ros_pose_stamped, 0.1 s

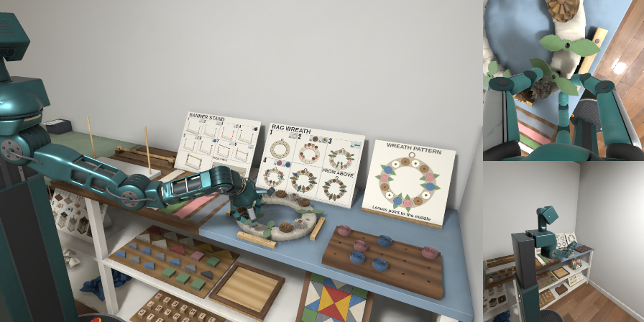R 640 351 929, 8 29 -95, -22 -93 -30, 44, tips 0 -47 153, 20 12 154, -19 11 154. Base. Camera 1048 -525 1535, -42 83 -38, 89 45 0
pose: {position: {x: 0.6399, y: 0.3510, z: 0.9289}, orientation: {x: -0.982, y: 0.115, z: -0.021, w: 0.152}}
gripper: {position: 0.0444}
thumb: {thumb_x: 0.0000, thumb_y: -0.0467, thumb_z: 0.1529}
index: {index_x: 0.0201, index_y: 0.0116, index_z: 0.1543}
middle: {middle_x: -0.0187, middle_y: 0.0108, middle_z: 0.1543}
base: {forward: 0.0000, left: 0.0000, turn_left: 0.000}

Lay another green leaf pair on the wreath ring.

pose: {position: {x: 0.6410, y: 0.3507, z: 0.9166}, orientation: {x: -0.982, y: 0.119, z: -0.025, w: 0.143}}
gripper: {position: 0.0297}
thumb: {thumb_x: 0.0000, thumb_y: -0.0468, thumb_z: 0.1529}
index: {index_x: 0.0151, index_y: 0.0082, index_z: 0.1524}
middle: {middle_x: -0.0135, middle_y: 0.0083, middle_z: 0.1522}
